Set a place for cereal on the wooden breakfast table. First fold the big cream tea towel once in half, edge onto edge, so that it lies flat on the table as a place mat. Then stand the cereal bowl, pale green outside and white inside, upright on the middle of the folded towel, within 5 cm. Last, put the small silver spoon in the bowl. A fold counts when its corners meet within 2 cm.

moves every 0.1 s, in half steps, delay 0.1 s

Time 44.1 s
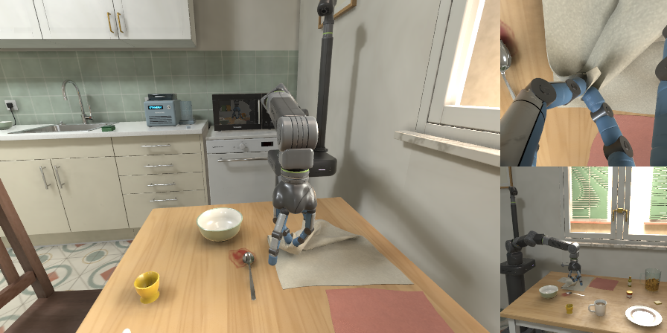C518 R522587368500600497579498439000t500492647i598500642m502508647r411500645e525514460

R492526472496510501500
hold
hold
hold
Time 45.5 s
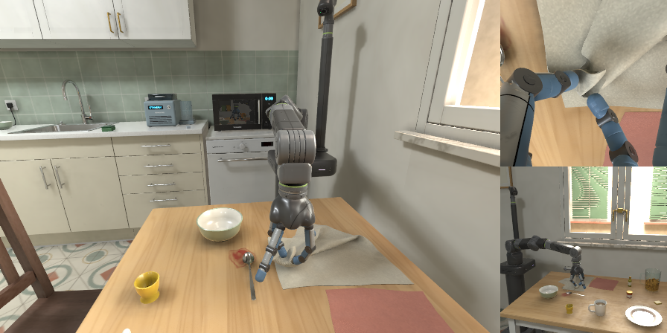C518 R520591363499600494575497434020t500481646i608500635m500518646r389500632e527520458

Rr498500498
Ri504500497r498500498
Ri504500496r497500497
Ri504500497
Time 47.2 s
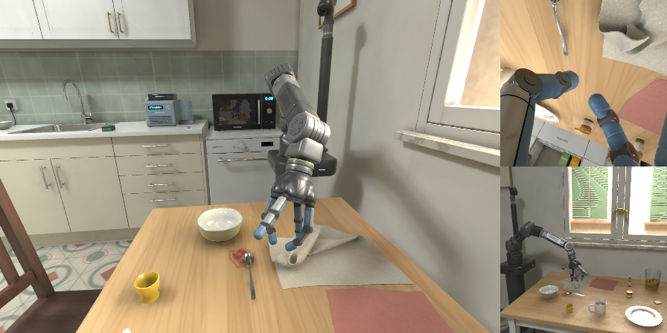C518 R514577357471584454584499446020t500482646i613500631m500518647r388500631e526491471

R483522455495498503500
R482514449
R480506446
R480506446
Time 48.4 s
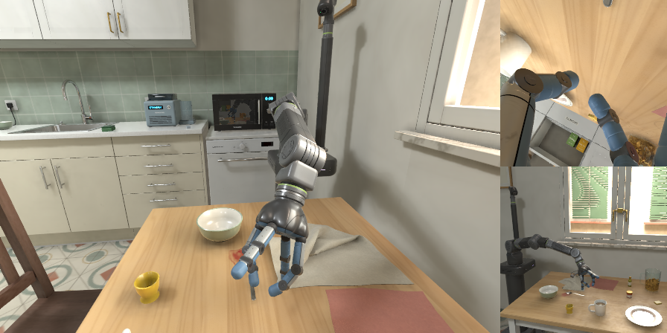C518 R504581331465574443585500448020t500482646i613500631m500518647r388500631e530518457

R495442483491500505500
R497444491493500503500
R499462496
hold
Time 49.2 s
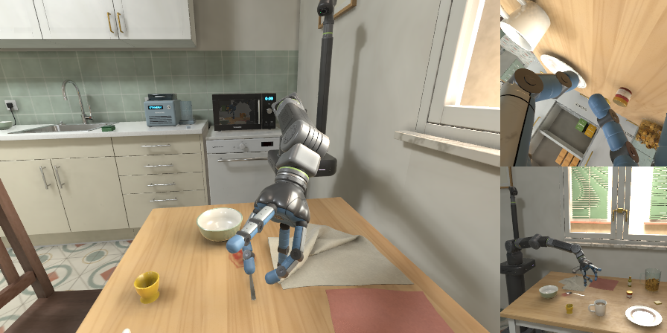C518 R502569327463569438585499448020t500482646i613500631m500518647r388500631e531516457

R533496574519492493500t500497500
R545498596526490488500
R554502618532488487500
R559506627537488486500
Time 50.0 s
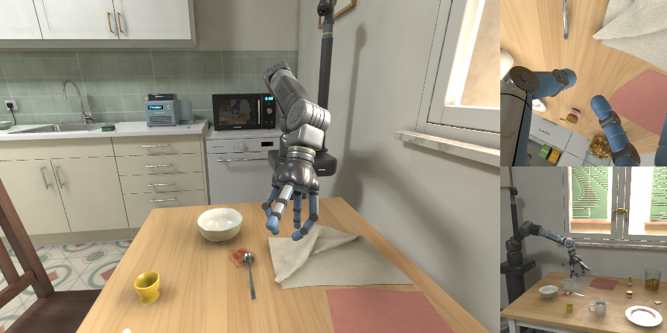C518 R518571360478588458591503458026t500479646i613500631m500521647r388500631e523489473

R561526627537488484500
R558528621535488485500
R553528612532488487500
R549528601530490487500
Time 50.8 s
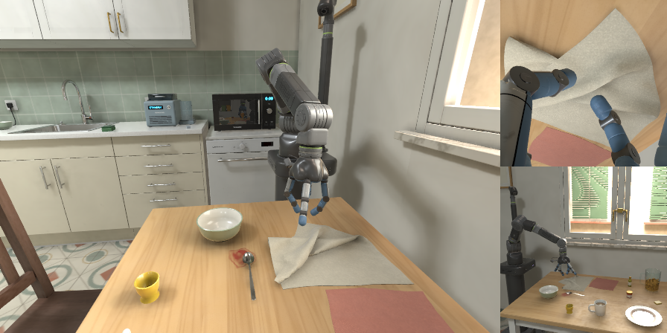C518 R537581399496600492596501472026t500479646i613500631m500521647r388500631e519479484

R517512535
R507506517
R501502504502500498500
hold
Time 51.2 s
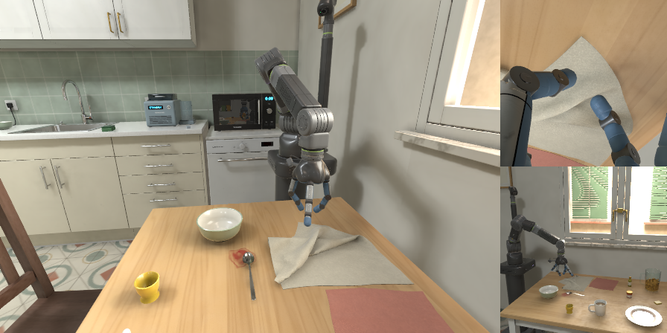C518 R541583407499600499597500475026t500479646i613500631m500521647r388500631e518478486

hold
R500516500
R500532502
R500548502500502500500
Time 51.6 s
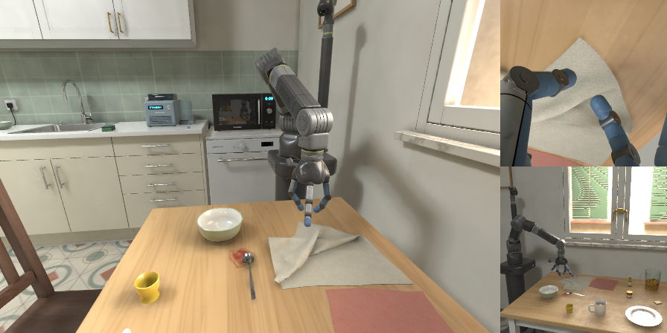C518 R541585407500600500597500475026t500479646i613500631m500521647r388500631e518479485

R500554502
R500552500
R500544502
R500528500
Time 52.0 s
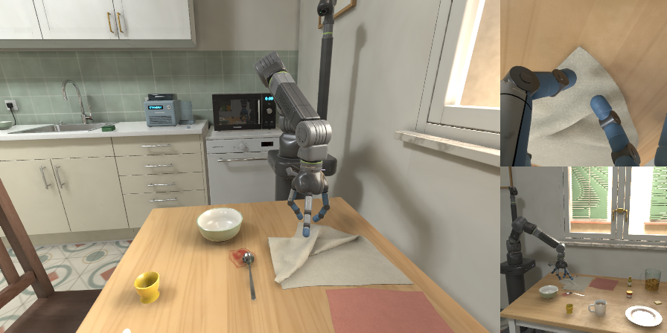C518 R541592408500600500596500474026t500479646i613500631m500521647r388500631e517482482

hold
hold
hold
hold
R500502500
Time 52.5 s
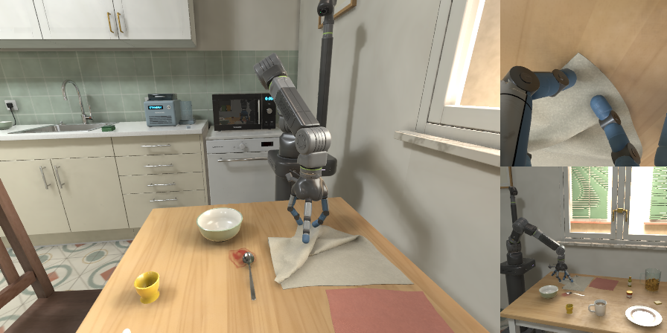C518 R541596408500600500596500474026t500479646i613500631m500521647r388500631e517484481

R500506500
R500508500
R500510500
R500510500
R500510500
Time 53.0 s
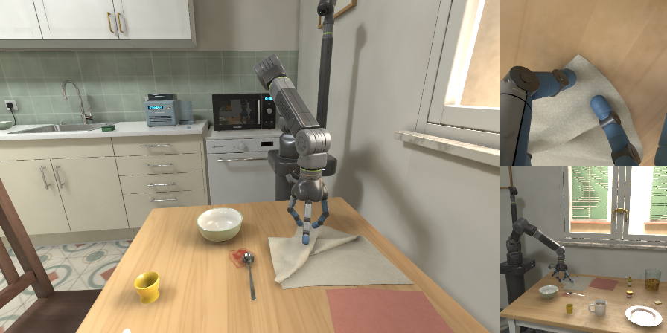C518 R541597408500600500596500474026t500479646i613500631m500521647r388500631e517484480

R500510502
hold
R500508502t500499501
hold
Rm499501501
Rt500498501
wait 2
Rt500504501i502500498m499496501r498500498
hold
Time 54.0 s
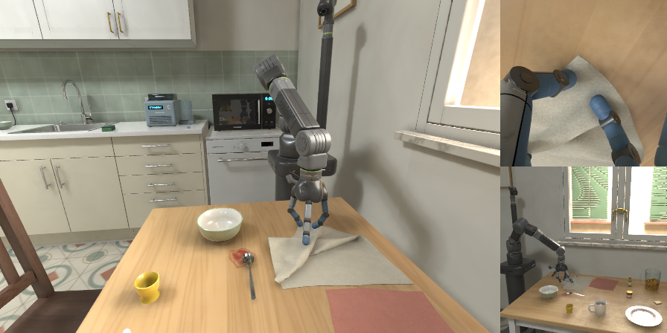C518 R541597407500600500596500474023t500480646i613500631m500520646r388500632e517484480

R500508502t500505500m500495500
Rt500505500m500495500r497500497
R500506502t500505500m500495500
hold
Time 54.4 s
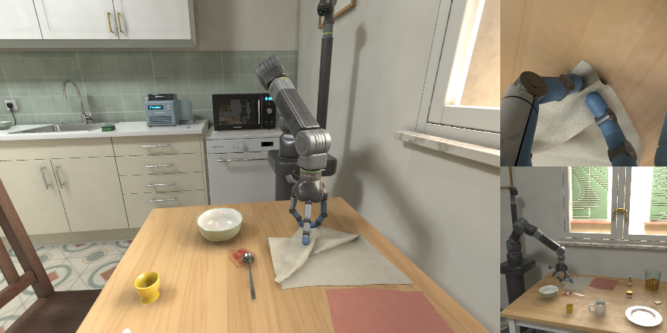C518 R541597407500600500596500474010t500487646i613500631m500513646r389500632e517484480

Rt500504501m500496501
R502508502t500504501m500496501
Rt500504500m500496500
R500508502t500505500m500495500
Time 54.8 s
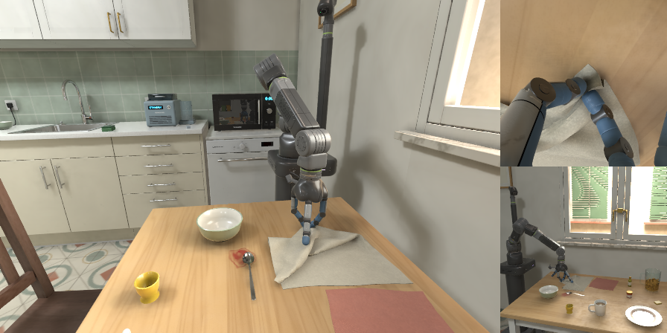C518 R541597407500600500596500474000t500493647i613500631m500509647r389500632e517484480

R500508502t500504498i502500498m500494497r497500497
Rt500510494i499500501m500486492r499500499
R500508502t500515490i496500503m500478486r502500502
Rt500516491i493500505m500477486r505500504
R500506502i493500505r506500504
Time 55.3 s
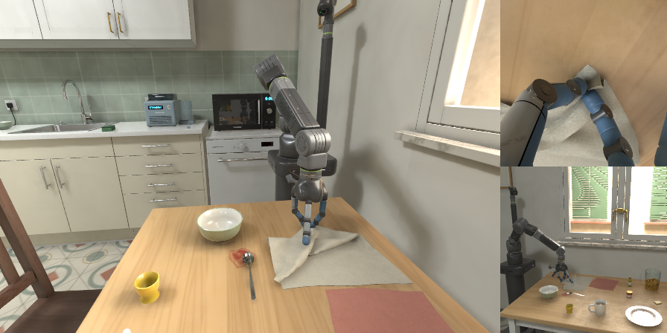C518 R541597407500600500596500474000t500493647i608500635m500509647r392500635e517484480

Ri493500505r506500504
Ri493500504r505500503
Ri493500504r507500504
Ri493500504r507500504
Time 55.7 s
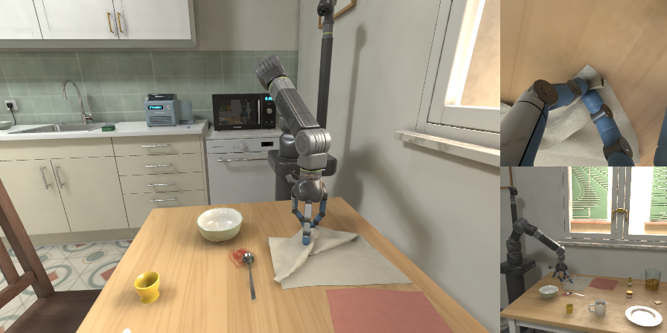C518 R541597407500600500596500474000t500494647i600500640m500509647r398500639e517484480

Ri493500504r507500504
Ri493500504r506500503
R502498498500498500500
R510486487502490500500r503500501
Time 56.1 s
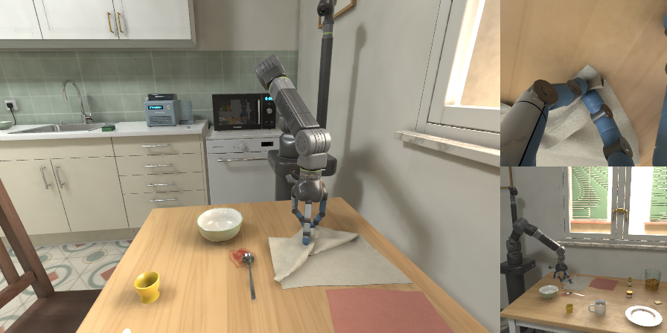C518 R541597407500600500597500474000t500494647i592500645m500509647r407500644e517484480

R520472475502480500500r503500501
R531454458500466500500
R536444449500456500500
R539442443500446500500
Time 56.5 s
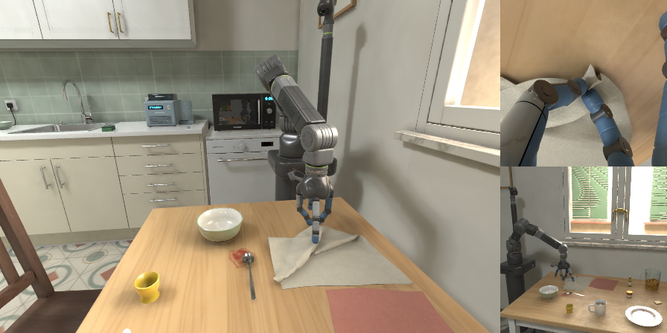C518 R544592403500600500599500487000t500494647i591500645m500509647r410500645e518485479

R539448443500440500500
R537458447500434500500
R534468451500434500500
R534476453500432500500
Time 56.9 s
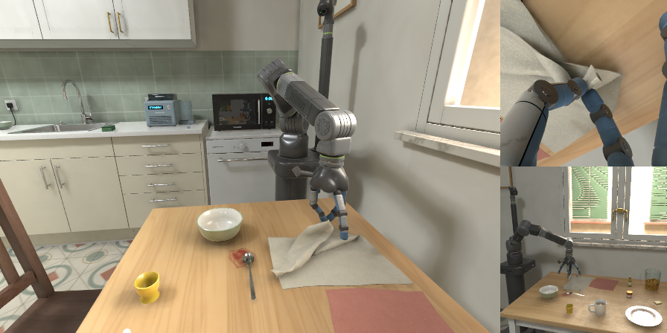C518 R551583393500600500597500523000t500494647i591500645m499509647r410500645e520489474

R534482455500434500500
R534488455500432500500
R534492453500432500500
R534498451500432500500
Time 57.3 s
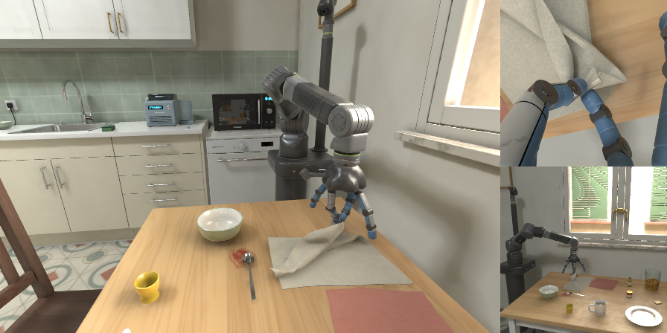C518 R556580385500600501581500559000t500494647i591500645m499509647r410500645e524495469

R534504451500434500500
R534510449500434500500
R537516447498434500500
R539522445496434499500
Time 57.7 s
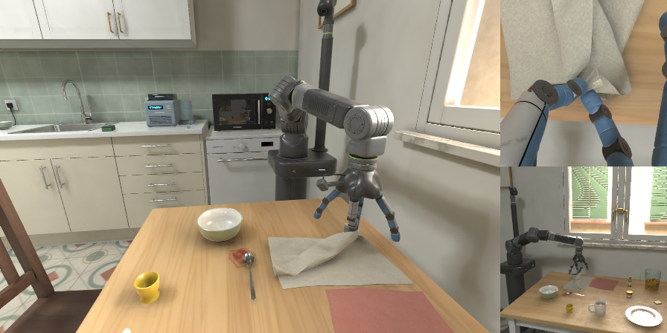C518 R563581375500600501547500588000t500494647i591500645m498509647r410500645e532506460

R539528445496436501500
R539534447492446501500
R536540451490454500500
R531540456488464500500
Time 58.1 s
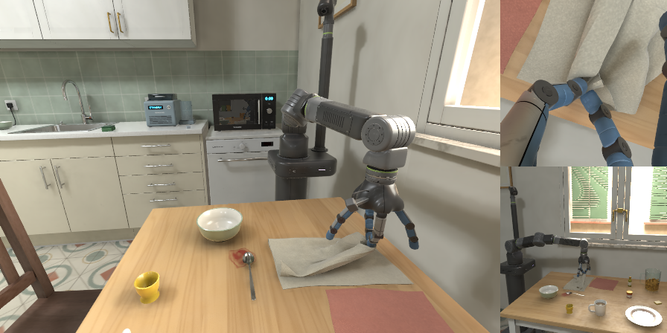C518 R569586367500600498518502598000t500494647i591500645m498508647r410500645e541515456

R526536464490472500500
R516524476
R508512487496492499500
R503504496498498500500
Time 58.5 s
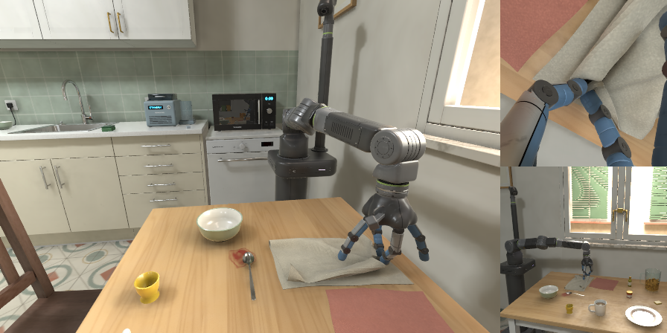C518 R573592361500600493502507600000t500494647i591500645m498508647r410500645e548523454

hold
hold
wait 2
Rt500513492i502500499m502480488r498500499
Rt500503496i511500494m502491494r489500494
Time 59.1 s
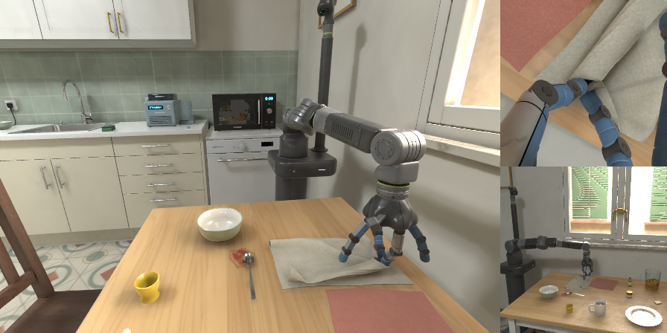C518 R573592361500600492502508600000t500494647i591500645m498508647r410500645e548522454

Rt500492499i515500491m502505498r481500489
Rt500489500i518500488m502510500r483500489
Rt500489501i515500489m502512501r488500491
Rt500494500i510500492m501508501r491500493
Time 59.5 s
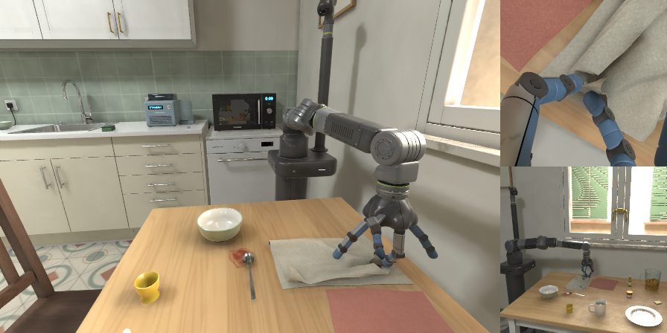C518 R573591361500600492502508600016t500483647i610500633m500515646r391500634e548522454

Rt500499500m500503500r495500496
Rr497500498
hold
Ri502500498
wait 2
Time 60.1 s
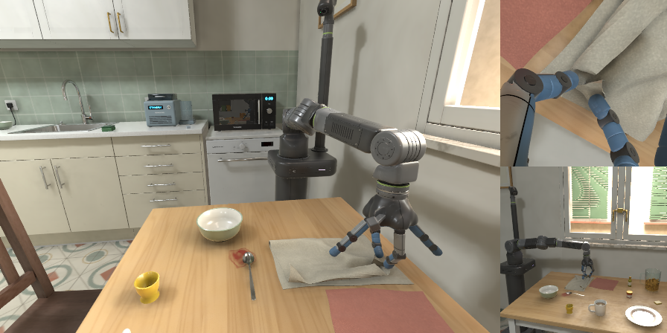C518 R573591361500600492502508600020t500482647i613500631m500518646r385500629e548522454

R500478502498500500500t500494500m500506500
R497456504498498500500t500488500m500511500
R481446505500488500500t500484500m500516500
R466458509502476500500t500483500m500518501
R450480508506464501500t500482500m500519501
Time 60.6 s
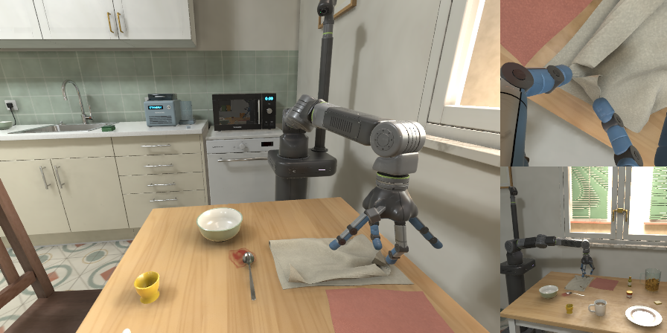C518 R572585362501600492498508600046t500468647i613500631m500531646r385500629e544518455

R440500509508458501500t500482500m500519500
R436512508508454503500t500482500m500519500
R434516508508454503500t500485500m500517500
R440518507508456503500
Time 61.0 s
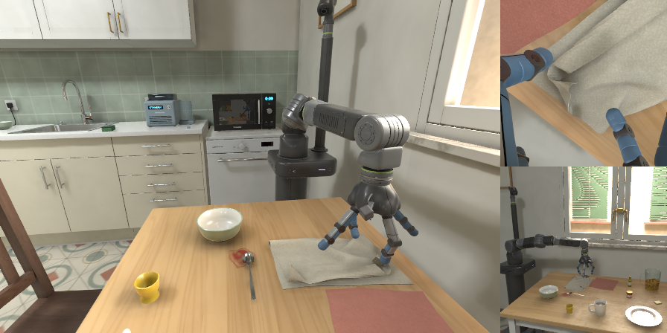C518 R562584363501600496474504596092t500445647i613500631m500553647r385500629e540519455

R446516506508462503500
R465510505506474501500
R481504503
hold
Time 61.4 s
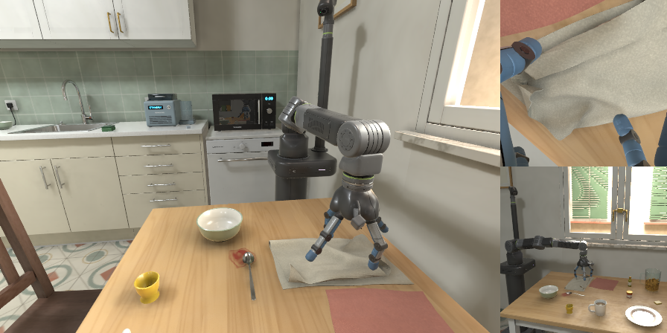C518 R553587365500600500455500589106t500439647i613500631m500561647r385500629e538521455

hold
hold
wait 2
R500520502502500502500
R499538506
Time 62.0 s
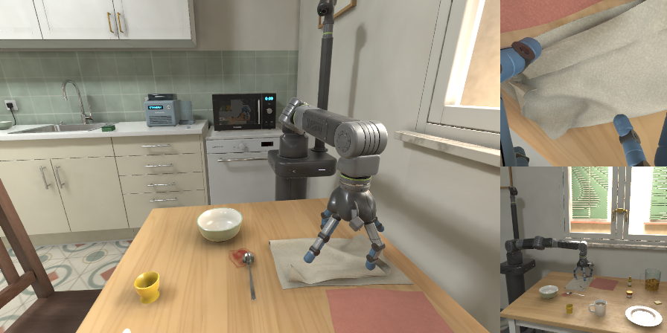C518 R553587365500600500454500589106t500439647i613500631m500561647r385500629e538522455

R499550506501498504500
R499544504
R500530502
hold
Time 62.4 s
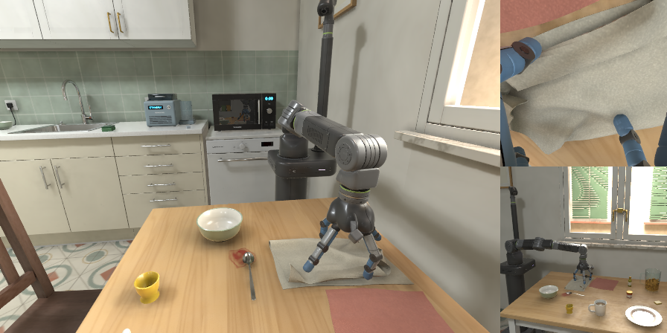C518 R553595366498600501453498588106t500439647i613500631m500561647r385500629e538524455

hold
R500502500
hold
hold
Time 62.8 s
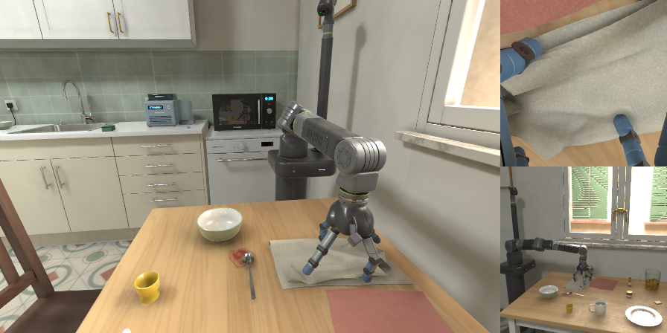C518 R553596366498600501453498588106t500439647i613500631m500561647r385500629e537524455

hold
hold
hold
hold
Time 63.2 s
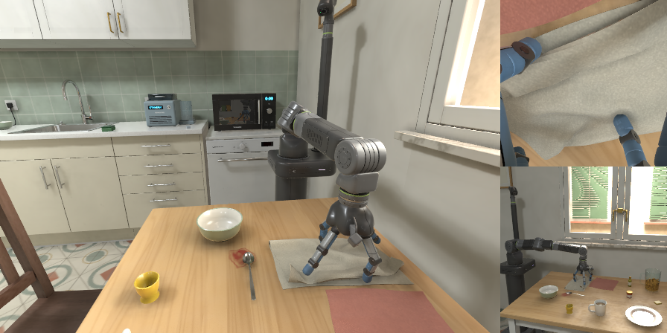C518 R553596366498600501453498588106t500439647i613500631m500561647r385500629e537524455

R500504500
hold
R500506502
R500506500
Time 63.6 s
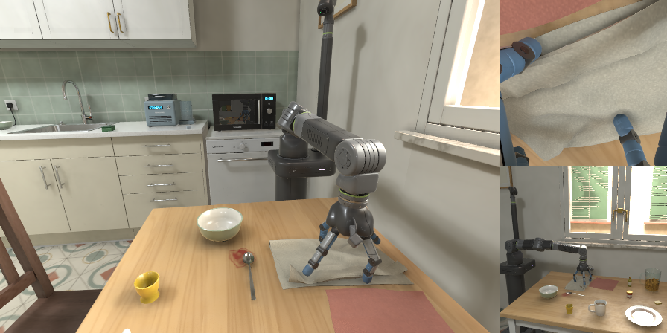C518 R553596366498600501453498588106t500439647i613500631m500561647r385500629e537525455

R500506500
R500506500
R500506500
Rt500499500
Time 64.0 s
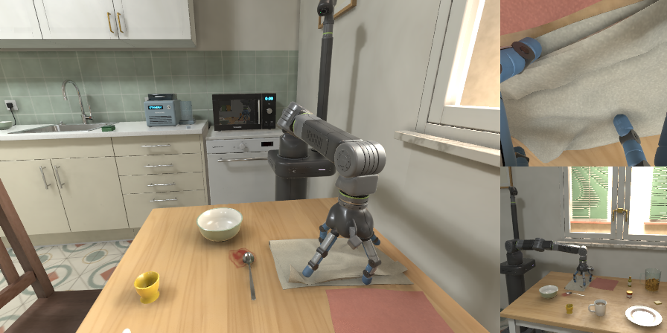C518 R553597366498600501453498588106t500439647i613500631m500561647r385500629e537525455

R500504500502500500500
hold
hold
hold
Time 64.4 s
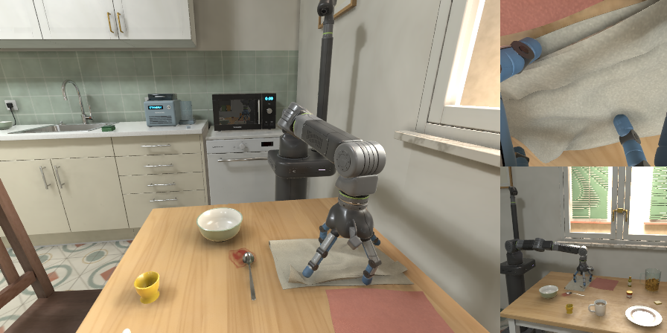C518 R553597365499600501453498588106t500439647i613500631m500562647r385500629e538525454

hold
R500504502t500492500m500506500
R499504504t500484499m500512500
R497504506t500480498m500513499
R497504508t500483497m500510499
R497504508500500500500t500489498m500506499
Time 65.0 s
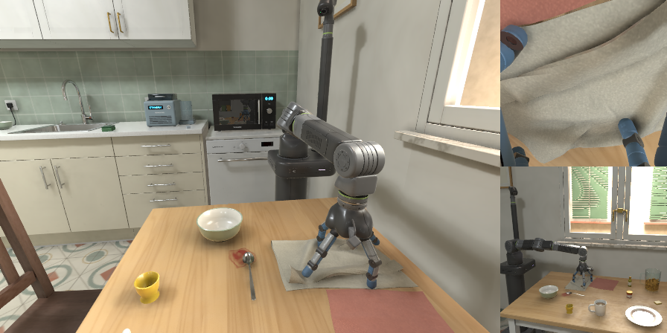C518 R552598366499600501453498588138t500420645i613500631m500574647r385500629e536525455

R497504508m500502500
Rt500498500
R497502506t500501501
R497504508t500503501
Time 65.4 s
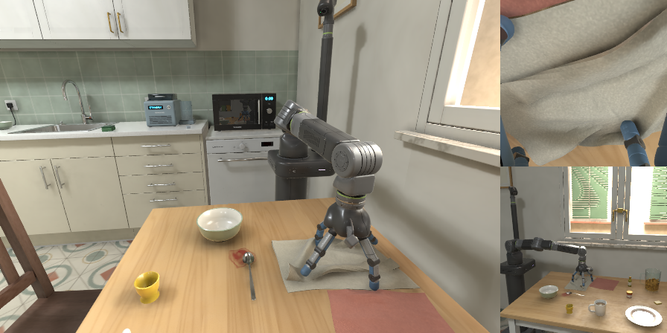C518 R552598367498600501453498588144t500415644i613500631m500575647r385500629e534523455

R497504508t500505502i502500498m500498501
R497504508t500511503i500500499m500491501r501500501
R497506506t500517504i497500502m500483502r504500504
R497506506t500520504i495500504m500476502r508500506
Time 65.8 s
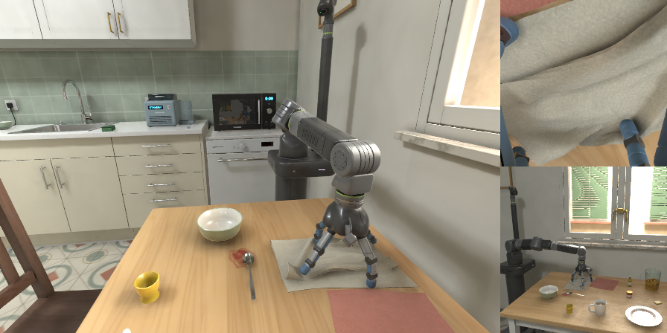C518 R552597368499600501453499588132t500422647i610500633m500570647r386500630e532522456

Rt500516502i495500504m500483501r507500506
R499508504t500509500i496500503m500492500r506500505
R500508502t500505499i497500502m500498499r507500505
R500506502t500504499i499500501r505500503
